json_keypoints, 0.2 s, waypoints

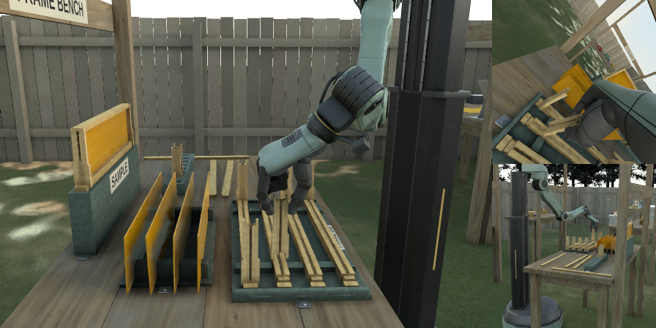R 551 424 147, -6 -25 -97, 97 -26 1, 11, tips 19 35 149, 21 76 150, 9 54 76, -13 52 68. Base. Camera 851 1151 440, -29 -92 -26, -95 30 0
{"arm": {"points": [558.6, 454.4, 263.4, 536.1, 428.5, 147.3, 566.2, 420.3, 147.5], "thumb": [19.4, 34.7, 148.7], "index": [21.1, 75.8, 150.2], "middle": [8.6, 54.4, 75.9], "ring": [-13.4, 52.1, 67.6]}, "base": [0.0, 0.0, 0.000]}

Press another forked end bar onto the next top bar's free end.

{"arm": {"points": [565.1, 487.7, 259.9, 548.6, 461.6, 143.5, 567.9, 456.4, 143.7], "thumb": [21.4, 54.4, 142.9], "index": [23.9, 57.0, 144.2], "middle": [8.6, 54.0, 76.1], "ring": [-13.4, 52.2, 67.6]}}
